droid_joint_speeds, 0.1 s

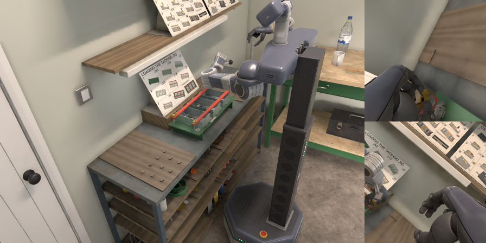R joints 96 54 -21 112 95 -100 -19, 330 -429 399, 47 12 -87, 85 23 48, 30, tips 15 24 125, 24 69 125, 6 69 125, -10 40 66, -21 40 59. L joints -28 77 -81 41 45 -65 44, 540 -237 144, 4 14 -99, -87 49 3, 4, tips 19 -33 107, 18 -59 108, 7 -45 62, -10 -43 55, -22 -42 51. Torso joints 667. Base. Camera -339 1265 1038, 50 -65 -57, -82 -57 -7

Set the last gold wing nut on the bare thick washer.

[0.00, 0.00, 0.00, 0.01, 0.01, 0.00, 0.01, 0.69, 0.000, 0.000, 0.000, 0.000, 0.000, 0.000, 0.000, 0.000, 0.000, 0.000, 0.000, 0.000, 0.000, 0.000, 0.000, 0.02, -0.03, -0.01, 0.05, -0.03, 0.00, 0.04, 1.00, 0.009, -0.010, -0.001, 0.010, 0.009, -0.012, 0.000, 0.000, 0.000, 0.000, 0.000, 0.000, 0.000, 0.000, 0.000, 0.000, 0.000, 0.000, 0.00]
